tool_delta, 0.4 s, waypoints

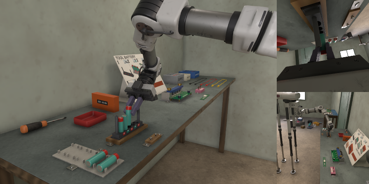R -32 237 745, -41 63 -66, 85 0 -53, 20. Base. Camera 323, 0 22 98, 100 1 0

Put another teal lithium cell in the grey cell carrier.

R506500505500500500490 B500500500
